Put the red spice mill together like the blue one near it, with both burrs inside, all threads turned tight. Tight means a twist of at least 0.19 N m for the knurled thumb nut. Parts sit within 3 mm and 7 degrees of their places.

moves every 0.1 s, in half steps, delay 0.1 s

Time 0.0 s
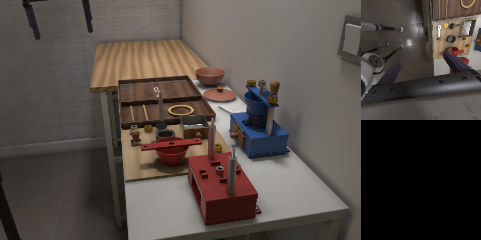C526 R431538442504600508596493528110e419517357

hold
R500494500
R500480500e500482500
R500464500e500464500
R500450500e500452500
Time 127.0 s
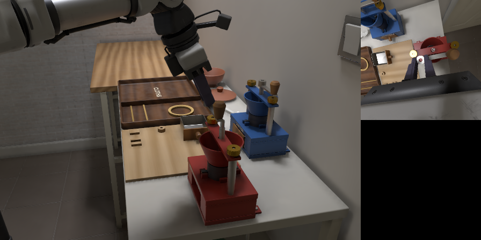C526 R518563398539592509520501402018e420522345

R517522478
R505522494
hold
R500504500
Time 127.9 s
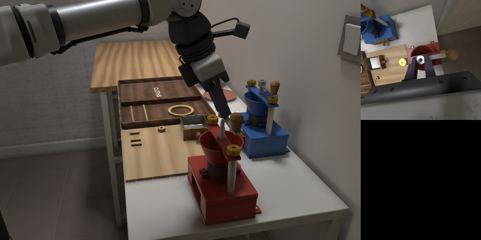C526 R521567393539592509519501402018e421525345

R497516500
R499522502
R500522500
R500522500
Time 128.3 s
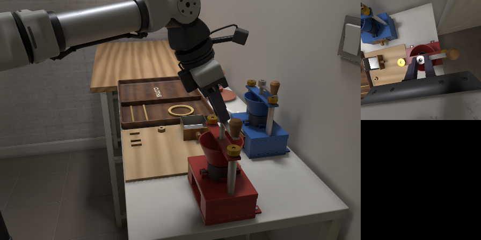C526 R521571393539592509520501402018e420526344

R500520500
R500512500
hold
R500502500
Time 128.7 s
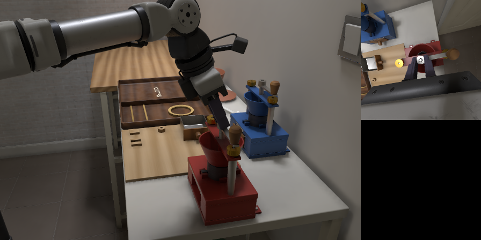C526 R521573393539592509519501402018e420528344

hold
R500502500500500500512
hold
hold
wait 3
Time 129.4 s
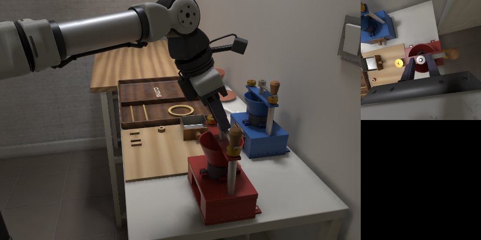C526 R521573393539592509519501402030e420528344

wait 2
R494484498
R487464500500500500540
R484446510499492502540
R483444525496482505540
R488472551495466506540
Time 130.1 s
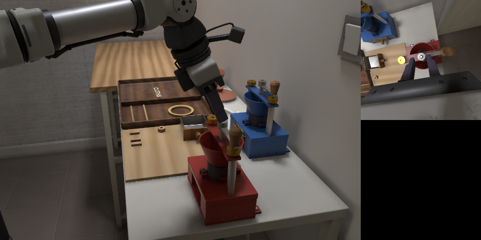C526 R519566394538592509523500403038e419523344

R490506573495452509540
R492530583495446509531
R492536583496446507500
R492540583498446506500
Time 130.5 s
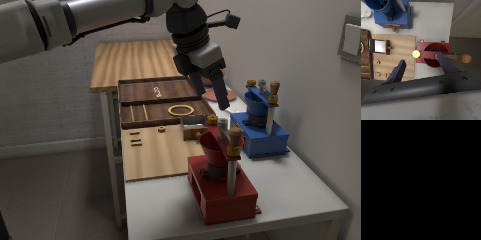C526 R517567409529594517554499416091e427526350

R493542581499444504500
R495542583502444504500
R493542584503444503500
R493542584504444501500
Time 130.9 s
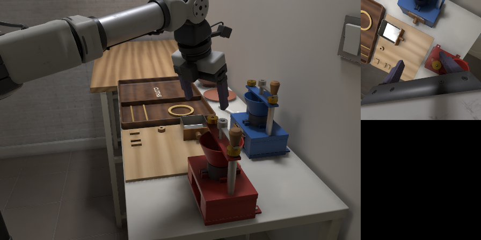C526 R515575426517595526582501443091e436533357

R493544584506446500500
R493550584508446499500
R493556584510446498500
R495566580510450495500
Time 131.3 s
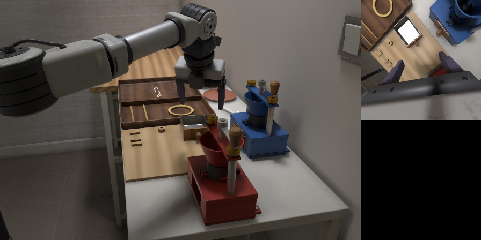C526 R514585443504594535598503480091e444543366

R495572573510456495500
R496570557508466497500
R497564540507478498500
R498552524504488498500
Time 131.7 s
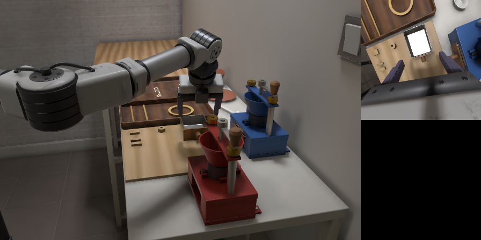C526 R513599457496591541600501509091e448553373

R498540514
R500522506
R500508500
hold
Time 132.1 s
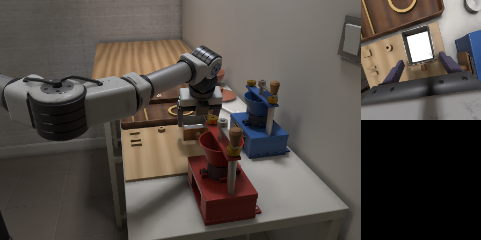C526 R512606460494591542599500513091e449556375

hold
hold
R499514507500498500500
R497526513498496499500
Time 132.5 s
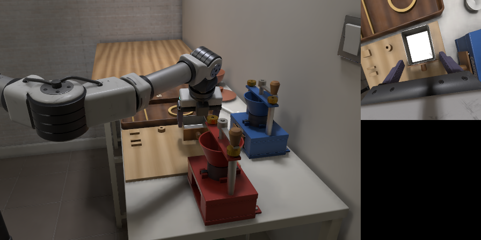C526 R512607460495591542599500513091e449556375

R497532516
R498528511500498500500
R499518507
hold
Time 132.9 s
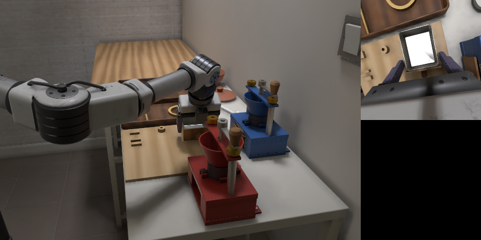C526 R512613463494591542599500515091e449559377

hold
R499500502500500500460
R500500500500500500460
R500500500500500500460
hold
R500500500500500500460
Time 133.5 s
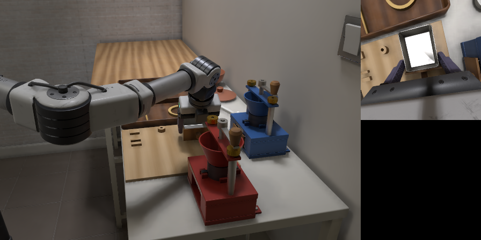C526 R512613463494591542599500515077e449559377

R500500500500500500490
R500500500500500500490
R500500500500500500490
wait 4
R494484495500504500500
R486468488497508500500
R468466467494518500500
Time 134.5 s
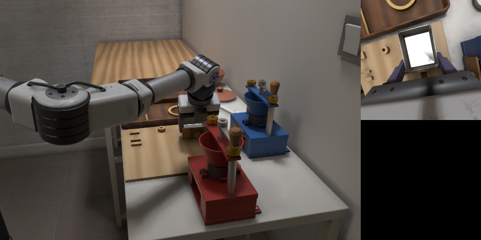C526 R510610462495591541599500512076e449557375

R448476447493526502500
R437488435493534505500e449490419
R434498433493536505500
R434504433492536503500
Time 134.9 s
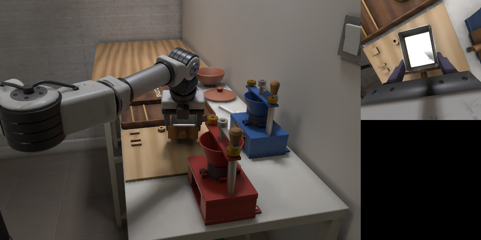C526 R499607450502593537599502489076e439554359

R434502433493536502500
R438502434495536503500
R441504433496536502500
R451502434494536500500
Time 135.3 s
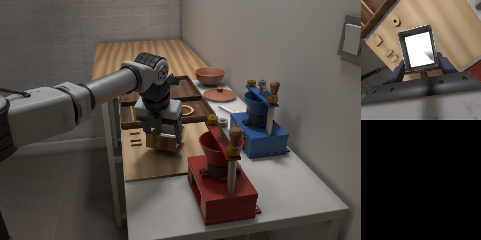C526 R486607436510594531593502464076e426551345

R457502434496538499500
R464502435497538500500
R471502435498538499500
R481502436498536499500e438502465
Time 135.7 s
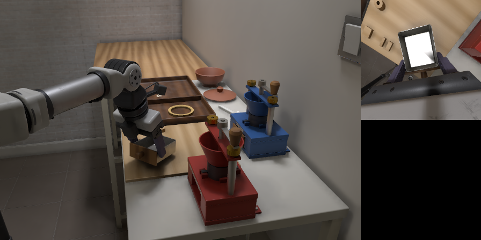C526 R478608422519595525580500440076e412548336

R488502434500536497500
R495502435500536497500
R502500436501538496500
R510502437501538496500
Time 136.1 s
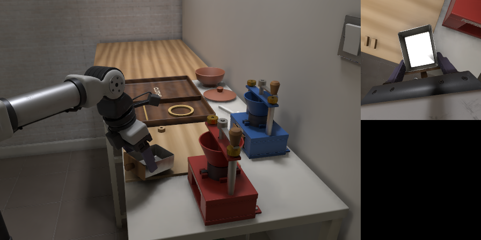C526 R477608409527594519561498421076e400549331

R512502437502536494500
R517502438502536494500
R522504437505536494500
R528508440507536492500
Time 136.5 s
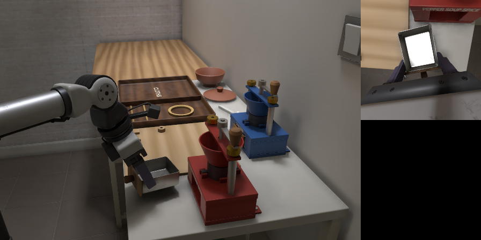C526 R480609396535593513538498408076e393550328

R533512444505534491500
R531514461502526494500
R528514479503514497500
R519510493501506498500
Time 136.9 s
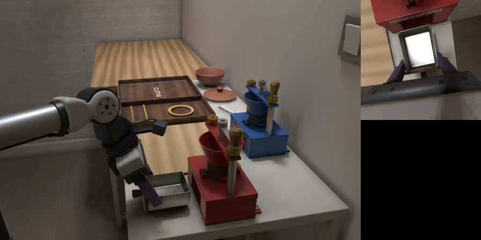C526 R487612388540591509521500402076e391554328

hold
R501500498
hold
hold
R500500500
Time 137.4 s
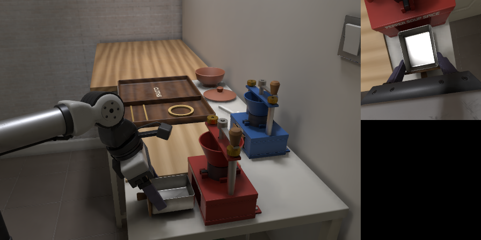C526 R488612387541591508519500402076e391554328

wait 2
R513498503
R526496507
R536496507
R540498508500502497500
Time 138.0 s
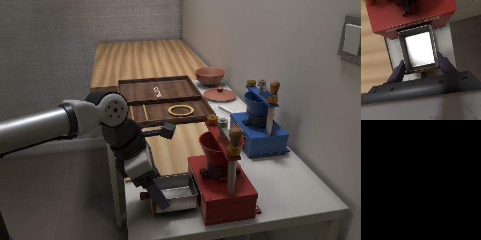C526 R490612388539592508519501402076e395554330

R560500510
R575508512
R579510513
R566516512501500493500
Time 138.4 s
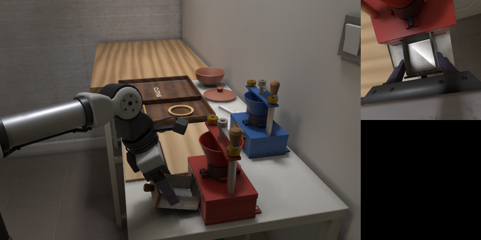C526 R497610389539592508519501402077e403553332

R547520509
hold
hold
hold
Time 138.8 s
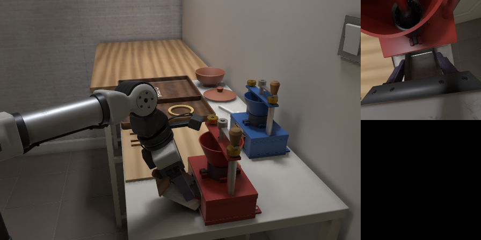C526 R503609390540591508519500402077e406553333

R506524502
R493524499
R481522497
R470520495
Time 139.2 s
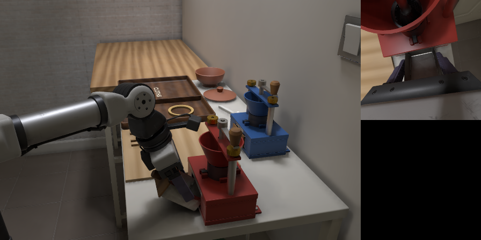C526 R502610390543590509519500402076e403554332

R460518494
R458514493
R460512492
R461512493
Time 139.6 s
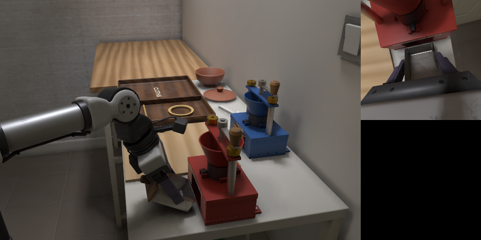C526 R495610389544589509519500402077e396554330

R464512493
R468510494
R478510494
hold
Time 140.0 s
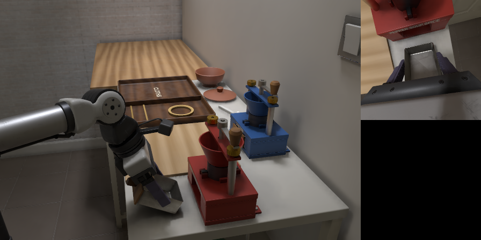C526 R489610388544590509519500402076e391554328

hold
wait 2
R500502500501500498500
R503496503502500491500
R507498504503500481500
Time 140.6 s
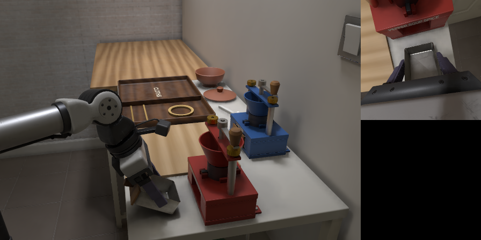C526 R488610387545589509519500402076e390555328

R510500504502500476500
R509506502504500474500
R510508501504500474500
R510508501504502474500
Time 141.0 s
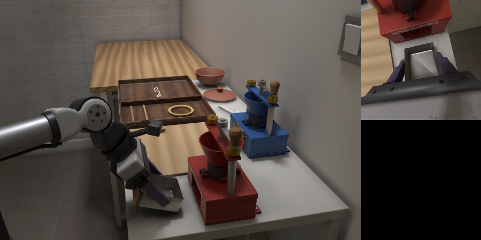C526 R490611388559580511519500402076e383563328

R510506501504502474500
R509506502504500474500
R509506502504500474500
R509506502504500474500
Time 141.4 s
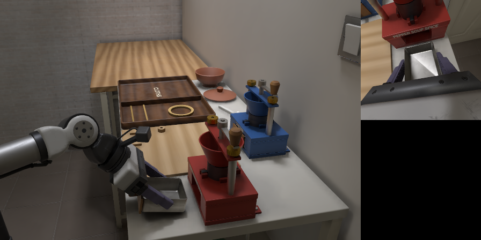C526 R493612388573568513518499402076e375574330

R509508502504500474500
R504512501503500481500
R502514501501500490500
R500512500
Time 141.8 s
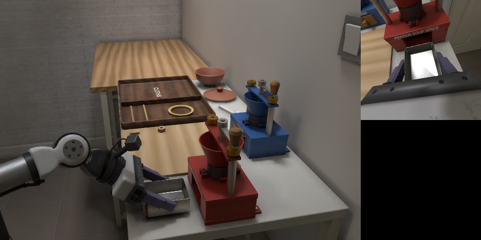C526 R494613389582555514518499402076e369584333

hold
hold
hold
R500510500498500499515
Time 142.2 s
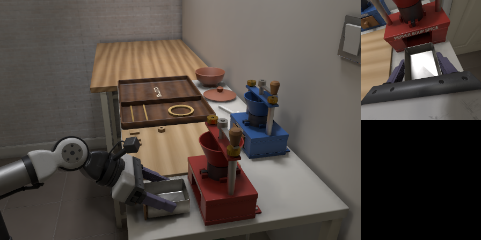C526 R494613389582555514517500402076e369584333

hold
hold
hold
R498498499499500502500
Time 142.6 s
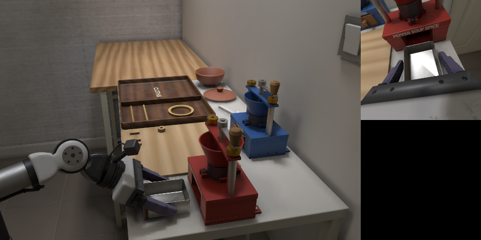C526 R494615389583555514517499402091e369585334

R494500500496500510500
R490500499496500520500
R487500497496500529500
R484498497495500533500
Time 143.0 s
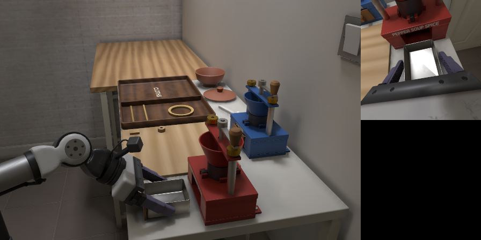C526 R492615388575565513518499402091e373577331

R484498497494502534500
R484498497494502534500
R484500497495500533500
R483498498495500533500e545440497
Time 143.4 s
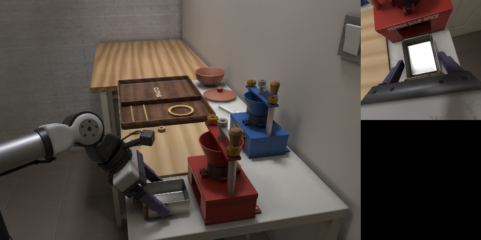C526 R489615388557581510517499402091e383564328

R483498498496500529500e541448501
R487496500498500524500
R493500499498500514500
R497500497499500507500
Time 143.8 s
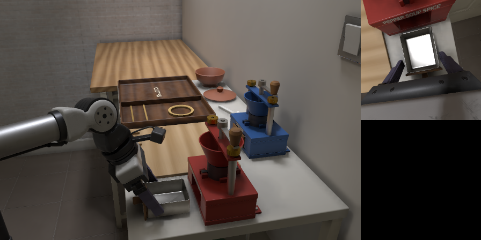C526 R486614388543590508517500402091e390556328

hold
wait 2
R500500500500502500460
R500500500500502500460
R502500501500500500460
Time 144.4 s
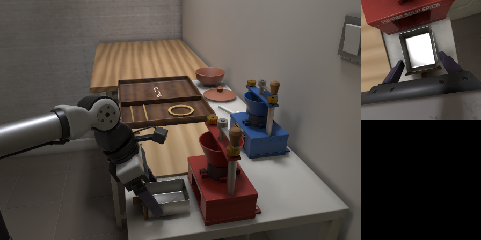C526 R486614387542591507517500401091e390556328

hold
R500500500500500500460
R500500500500500500490
R500500500500500500490
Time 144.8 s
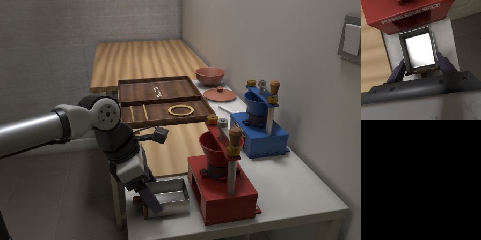C526 R486614387542591507517500401076e390556328

R500500500500500500490
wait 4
R506490500500498500500
R511480499
R513480500
R513488500
